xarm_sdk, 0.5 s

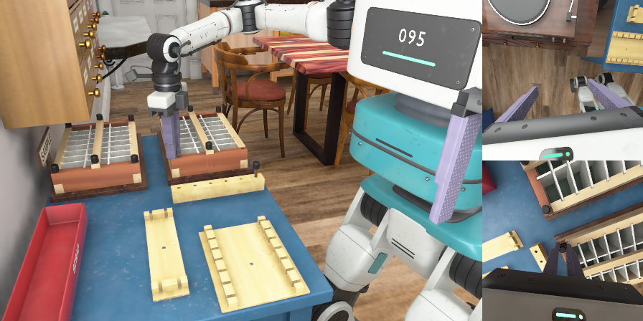R 404 -439 828, 0 0 -100, -68 -73 0, 17. L 330 290 1029, 0 0 -100, 0 -100 0, 128. Base. Camera 676 406 1263, -43 -77 -47, -87 49 0
right.set_servo_cartesian([403.5, -439.0, 827.8, -179.9, 0.0, -43.2])
right.set_gripper_position(110)
left.set_servo_cartesian([330.3, 289.8, 1029.2, -180.0, 0.0, 0.0])
left.set_gripper_position(850)
base.move(0.0, 0.0, 0.0)

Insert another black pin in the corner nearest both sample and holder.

right.set_servo_cartesian([403.3, -439.0, 825.4, -179.8, 0.0, -43.2])
right.set_gripper_position(203)
left.set_servo_cartesian([330.2, 289.9, 1029.2, -180.0, 0.0, 0.0])
base.move(-0.1, 0.0, 0.0)
